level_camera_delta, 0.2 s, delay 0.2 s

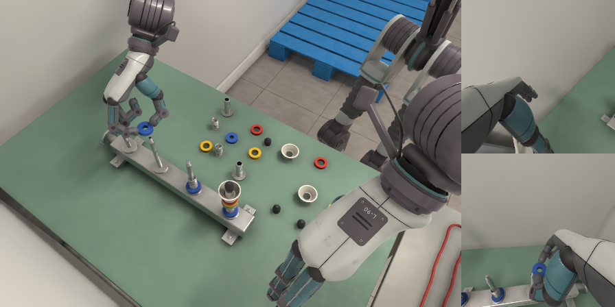R -202 601 466, 25 88 -39, -84 0 -54, 16, tips 24 33 134, 26 82 135, 9 56 81. L 111 471 133, 0 100 0, 77 0 64, 119, tips 21 13 152, 30 -130 154, 6 -130 154. Base. Camera 794, -1 83 55, 100 2 0

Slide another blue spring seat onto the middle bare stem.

R509513485501500498496t500503498i500496499m500500500 L500500499 B500500500
